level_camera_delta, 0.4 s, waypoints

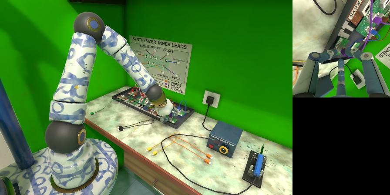R 138 495 728, 40 78 48, 49 -62 61, 24, tips 0 -20 147, 18 10 146, -18 10 147. Base. Camera 1427, 1 47 88, 100 -3 0

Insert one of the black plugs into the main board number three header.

R495455488499500501499t500499500i500500500m500500500 B500500500
